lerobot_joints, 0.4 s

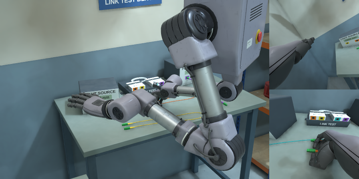R joints -4 3 85 -7 -40 64, 492 -299 -3, 31 40 -86, 68 -73 -9, 7, tips 16 31 108, 22 62 109, 5 43 74, -11 40 66, -27 38 60. L joints -31 6 140 12 -40 0, 384 249 226, 51 -15 -85, -85 5 -52, 29, tips 56 -104 74, 30 -143 97, 5 -153 102, -20 -145 97, -44 -122 85. Torso joints 606. Base. Camera -346 1007 789, 53 -75 -40, -82 -57 -3
{"right_j1.pos": -3.5, "right_j2.pos": 3.4, "right_j3.pos": 84.8, "right_j4.pos": -7.2, "right_j5.pos": -40.4, "right_j6.pos": 63.9, "right_grip.pos": 7, "right_thumb_x.pos": 16.2, "right_thumb_y.pos": 30.6, "right_thumb_z.pos": 107.8, "right_index_x.pos": 22.2, "right_index_y.pos": 61.7, "right_index_z.pos": 109.2, "right_middle_x.pos": 5.0, "right_middle_y.pos": 43.5, "right_middle_z.pos": 74.1, "right_ring_x.pos": -11.3, "right_ring_y.pos": 40.1, "right_ring_z.pos": 66.3, "right_little_x.pos": -27.0, "right_little_y.pos": 37.6, "right_little_z.pos": 59.7, "left_j1.pos": -31.1, "left_j2.pos": 5.6, "left_j3.pos": 140.2, "left_j4.pos": 11.6, "left_j5.pos": -40.2, "left_j6.pos": -0.4, "left_grip.pos": 30, "left_thumb_x.pos": 55.9, "left_thumb_y.pos": -104.1, "left_thumb_z.pos": 73.9, "left_index_x.pos": 30.3, "left_index_y.pos": -142.9, "left_index_z.pos": 96.9, "left_middle_x.pos": 5.0, "left_middle_y.pos": -153.3, "left_middle_z.pos": 102.1, "left_ring_x.pos": -20.1, "left_ring_y.pos": -144.7, "left_ring_z.pos": 97.4, "left_little_x.pos": -44.3, "left_little_y.pos": -122.0, "left_little_z.pos": 84.8, "t1.pos": 605.9, "forward.pos": 0.0, "left.pos": 0.0, "turn_left.pos": 0.0}

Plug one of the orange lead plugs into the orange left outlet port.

{"right_j1.pos": -3.4, "right_j2.pos": 3.4, "right_j3.pos": 84.4, "right_j4.pos": -7.7, "right_j5.pos": -39.9, "right_j6.pos": 64.1, "right_grip.pos": 0, "right_thumb_x.pos": 16.5, "right_thumb_y.pos": 40.9, "right_thumb_z.pos": 104.7, "right_index_x.pos": 21.5, "right_index_y.pos": 52.3, "right_index_z.pos": 105.0, "right_middle_x.pos": 5.0, "right_middle_y.pos": 43.5, "right_middle_z.pos": 68.9, "right_ring_x.pos": -11.4, "right_ring_y.pos": 40.2, "right_ring_z.pos": 60.8, "right_little_x.pos": -27.0, "right_little_y.pos": 37.6, "right_little_z.pos": 56.3, "left_j1.pos": -31.1, "left_j2.pos": 5.6, "left_j3.pos": 140.2, "left_j4.pos": 11.6, "left_j5.pos": -40.3, "left_j6.pos": -0.4, "left_grip.pos": 30, "left_thumb_x.pos": 55.3, "left_thumb_y.pos": -103.9, "left_thumb_z.pos": 73.7, "left_index_x.pos": 30.2, "left_index_y.pos": -142.8, "left_index_z.pos": 97.4, "left_middle_x.pos": 5.0, "left_middle_y.pos": -153.4, "left_middle_z.pos": 102.4, "left_ring_x.pos": -19.8, "left_ring_y.pos": -144.8, "left_ring_z.pos": 97.2, "left_little_x.pos": -44.3, "left_little_y.pos": -122.0, "left_little_z.pos": 84.8, "t1.pos": 605.9, "forward.pos": 0.1, "left.pos": -0.1, "turn_left.pos": 0.0}
